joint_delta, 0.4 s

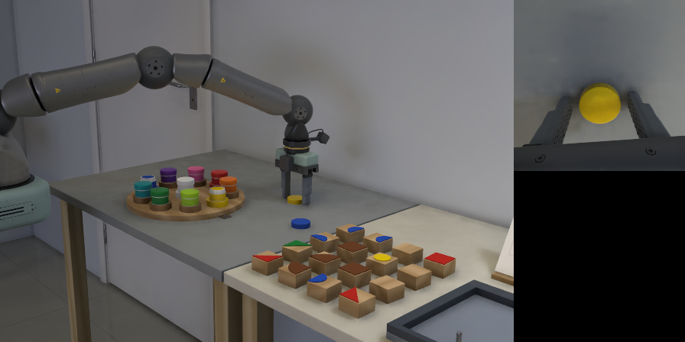R joints 28 70 -6 44 6 66 -32, 662 -353 14, 0 0 -100, 0 -100 0, 61. Torso joints 526. Camera -478 -1511 522, 63 73 -26, 75 -66 0

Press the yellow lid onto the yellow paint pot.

R501499500499500502499471
